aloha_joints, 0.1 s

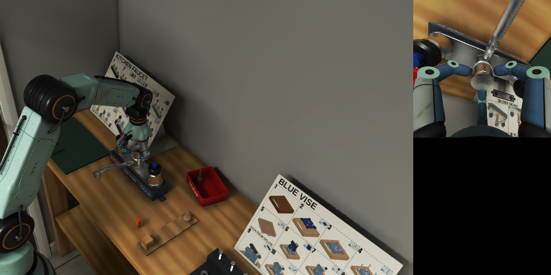R joints -9 18 94 -2 59 -71, 481 78 120, 0 0 -100, 16 99 0, 45, tips 0 -31 132, 27 15 133, -26 16 133. Torso joints 254. Base. Camera -189 -810 1125, 59 50 -63, 71 -70 11
[-0.162, 0.310, 1.643, -0.030, 1.037, -1.230, 0.32, 0.000, -0.031, 0.132, 0.027, 0.015, 0.133, -0.026, 0.016, 0.133, 0.254, 0.000, 0.000, 0.000]

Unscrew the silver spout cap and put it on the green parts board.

[-0.162, 0.311, 1.642, -0.029, 1.038, -0.749, 0.32, 0.000, -0.031, 0.132, 0.026, 0.015, 0.132, -0.026, 0.015, 0.132, 0.254, 0.000, 0.000, 0.000]
